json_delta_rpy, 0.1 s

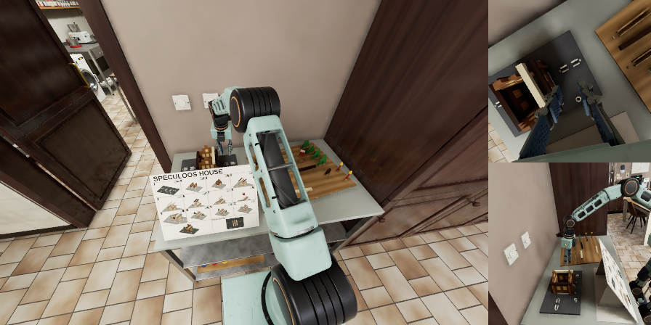R 690 115 163, 17 -4 -98, -22 -98 0, 33. Base. Camera 0 122 742, 71 -11 -70, -16 -99 0

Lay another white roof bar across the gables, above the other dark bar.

{"arm": {"position": {"x": -6.9, "y": -22.4, "z": -4.6}, "rotation": {"roll": 0.0, "pitch": -0.2, "yaw": -4.2}}}
